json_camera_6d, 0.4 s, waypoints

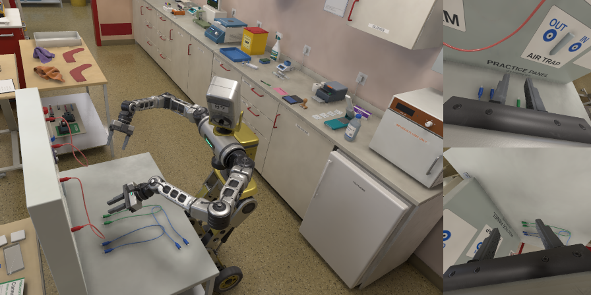R -537 -11 1574, -28 95 -9, 75 28 60, 70. L -444 239 1244, -90 43 5, -32 -74 59, 30. Base. Camera 1168, 11 -80 -59
{"right": {"position": [-0.537, -0.011, 1.574], "rotation": [-0.595, -0.099, 0.797, 0.752, 0.280, 0.596], "gripper": 0.070}, "left": {"position": [-0.444, 0.239, 1.244], "rotation": [-0.295, -0.517, -0.804, -0.319, -0.740, 0.593], "gripper": 0.030}, "base": [0.000, 0.000, 0.000]}

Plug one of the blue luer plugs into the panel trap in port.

{"right": {"position": [-0.482, 0.027, 1.663], "rotation": [-0.260, -0.213, 0.942, 0.963, 0.010, 0.268], "gripper": 0.070}, "left": {"position": [-0.458, 0.343, 1.288], "rotation": [-0.348, -0.582, -0.735, -0.492, -0.554, 0.671], "gripper": 0.030}, "base": [0.000, 0.000, 0.000]}
